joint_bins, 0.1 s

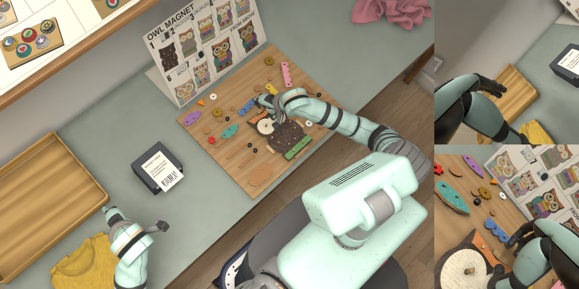R joints 15 35 -18 113 48 -93 58, 456 -248 51, -4 -1 -100, 100 3 -4, 20, tips 14 17 91, 14 61 92, 6 37 62. L joints 24 57 13 133 108 -136 86, 400 334 291, 0 0 -100, -100 0 0, 81, tips 13 10 103, 18 -89 104, 3 -90 105. Torso joints 291. Base. Camera 76 344 1431, 27 -27 -93, -67 -74 2

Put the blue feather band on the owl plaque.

137 125 126 115 127 132 125 58 128 128 128 128 128 128 128 128 128 128 128 128 128 128 128 128 255 128 128 128 128 128 128 128 128 128 128 128 128 128
